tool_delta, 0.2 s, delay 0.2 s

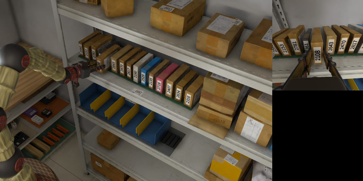R -205 1035 1370, 55 34 76, 81 0 -59, 35. Base. Camera 1483, 0 67 75, 100 0 0

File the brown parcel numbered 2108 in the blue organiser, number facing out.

R475500403500501500465 B500500500
